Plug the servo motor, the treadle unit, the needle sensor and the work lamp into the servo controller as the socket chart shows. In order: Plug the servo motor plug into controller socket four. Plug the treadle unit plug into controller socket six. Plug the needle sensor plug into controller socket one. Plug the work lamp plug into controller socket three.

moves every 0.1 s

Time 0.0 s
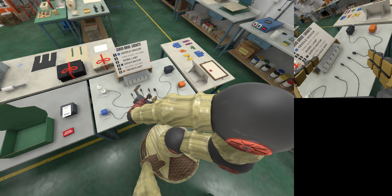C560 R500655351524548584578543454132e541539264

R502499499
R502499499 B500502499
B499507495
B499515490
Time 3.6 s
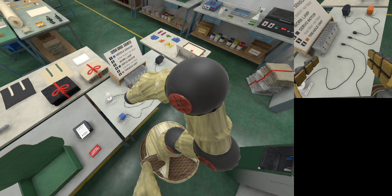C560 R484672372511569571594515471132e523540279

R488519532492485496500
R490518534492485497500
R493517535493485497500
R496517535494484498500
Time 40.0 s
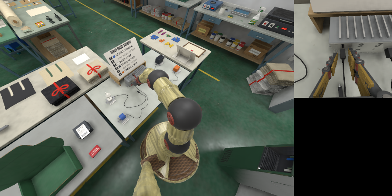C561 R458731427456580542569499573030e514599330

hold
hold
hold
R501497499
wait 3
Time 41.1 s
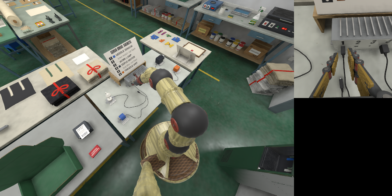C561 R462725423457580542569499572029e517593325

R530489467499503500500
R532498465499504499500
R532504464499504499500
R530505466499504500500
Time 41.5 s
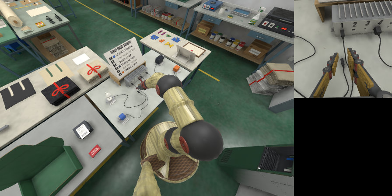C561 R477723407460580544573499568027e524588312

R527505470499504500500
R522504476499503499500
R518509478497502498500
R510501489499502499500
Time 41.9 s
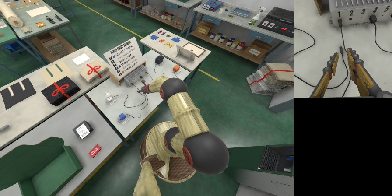C560 R485724399462581545576499565027e527585306

R507505489
hold
hold
hold
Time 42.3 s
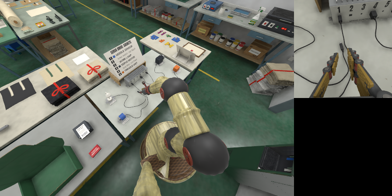C560 R486725397463581545577499564027e528585306

R491502504500494500493
R481506508500487500500
R476513510499485501500
R476517510500486501500
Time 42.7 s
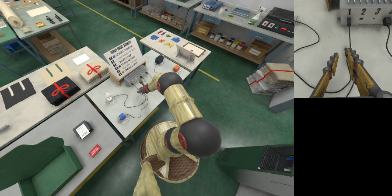C561 R477730401456582537564500577026e525587315

R485519506500491501500
R495518502501496500500
R503513502
R507506505
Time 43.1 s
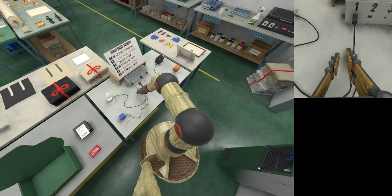C561 R475738403453582534559500581020e523594321

R507500507
R506499506
R505499504
R503500502
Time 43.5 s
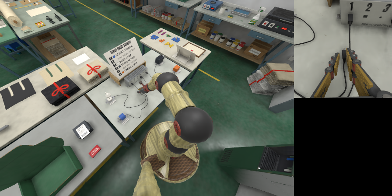C561 R477738405453581535559500581020e524595323

R502505500
R501509499
R501509499
R500504500
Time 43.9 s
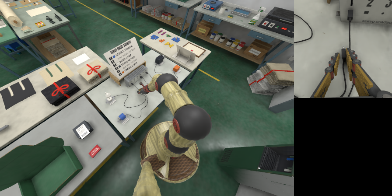C561 R477742406453581535559500581020e524598324

Re496494521
Re496493521
hold
Re497495517
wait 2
R501499499500500501480
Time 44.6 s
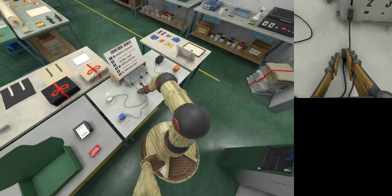C561 R477742406453581535559499580020e524598325

R501498499
hold
hold
hold
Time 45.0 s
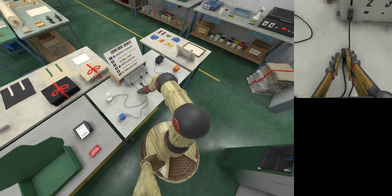C561 R477742406453581535559500580017e524598325

hold
hold
hold
R499488498
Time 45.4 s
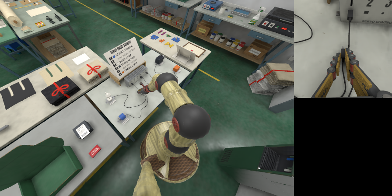C561 R477742406453581535559500580012e524598325

R498477497
R498465499500502500500
R500459505499503500500
R505466521499503500500
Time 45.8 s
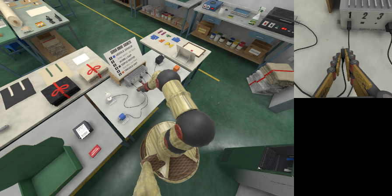C561 R476729406454581536562500579012e524587322

R510479536500503500500
R513492545500503500500
R514497547500504500500
R514501545501504500500
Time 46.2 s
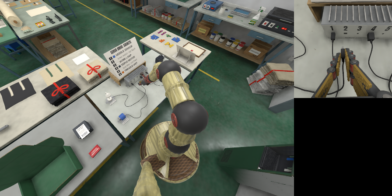C561 R481724424455581537565501576012e525586333

R511503541501504500500
R503510531
R495515521501502500500
R490512512
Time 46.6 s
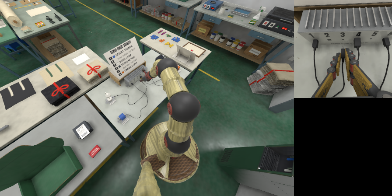C561 R482729438457581539568501573012e524593343

R490503508
R495498503
R499498500
hold
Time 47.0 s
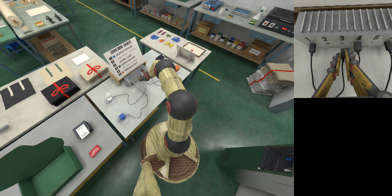C561 R480731441457581540568500573012e523595345

hold
hold
hold
R500498498
R499498498
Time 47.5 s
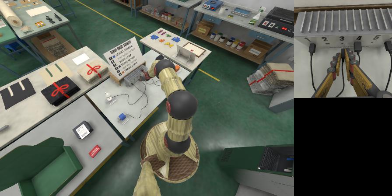C561 R480731441457581540568500573012e523595345

hold
hold
hold
R498499501
R496499504
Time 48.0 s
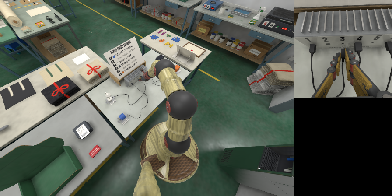C561 R479731441457581540568500573012e523596345

R495499504
R495498504
R496498503501500499500
R496497504
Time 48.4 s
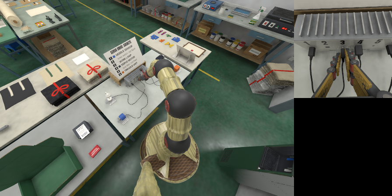C561 R477731443458581540568500573012e521596346

R495497505
R495496505
R494496506501500501500
R493496507
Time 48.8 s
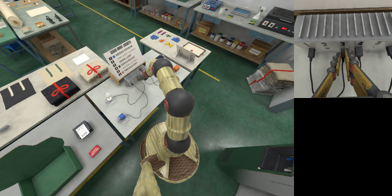C561 R475731445458582539568500573012e520596348

R493496507
hold
R499497502
R501497499
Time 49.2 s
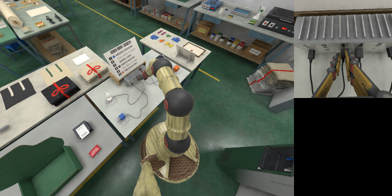C561 R475731445458582540568500573012e520596349

R502498498
R503498497
hold
hold
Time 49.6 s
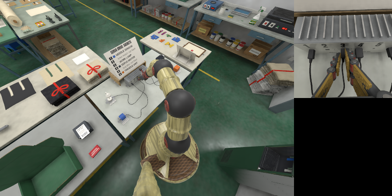C561 R476731444457581541568499573012e521597346

R501498498500500500515
hold
R501498499
hold
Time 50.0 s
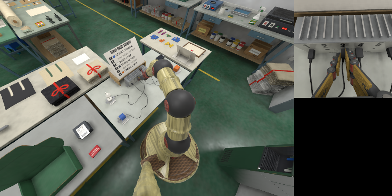C561 R475731444457581541568499573013e521597347

hold
hold
hold
R500499498
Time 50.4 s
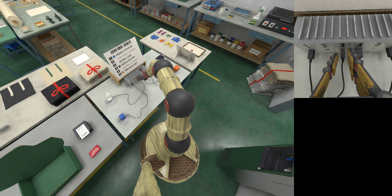C561 R476731445457581540568499573027e521597347

hold
hold
hold
R504490496501500501500
R508480492501500502500
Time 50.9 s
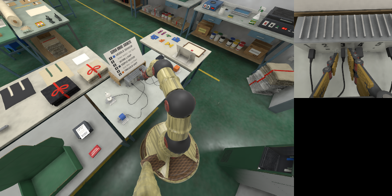C561 R476731444457581541568499573027e521596346

R513469487502500502500
R517465481502500502540
R522464478502500502540
R524465476501500502540
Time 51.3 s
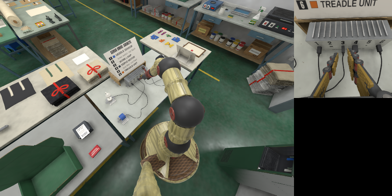C561 R483716437455578544569499572027e527585336

R524467476501500502540
R524470477501500502540
R520474479501500502540
R516478483501500502540
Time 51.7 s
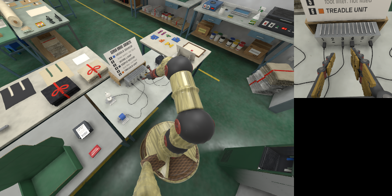C561 R493703428453575546569499572051e533574324

R512485487501500501540
R508490492500499500540
R504495495499499500540
R501497499500500500540
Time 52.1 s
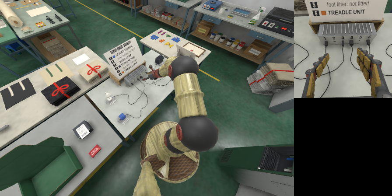C561 R497698425452574547569500572087e535571320

R500499499500500500540
R500498498500500500537
R501498498
hold
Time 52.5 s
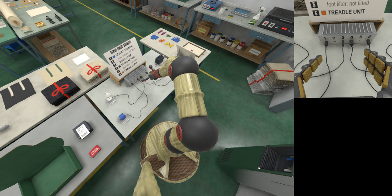C561 R497699424452574547569500572121e535571320

hold
hold
R500498499
hold
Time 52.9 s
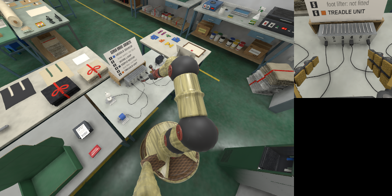C561 R497699424452574547569500572132e535571320

hold
hold
hold
hold
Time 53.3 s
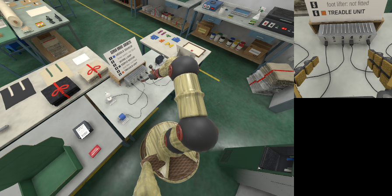C561 R497699424452574547569500572132e535571320

hold
hold
hold
hold
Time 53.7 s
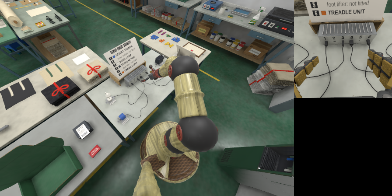C561 R497699424452574547569500572132e535571320

done
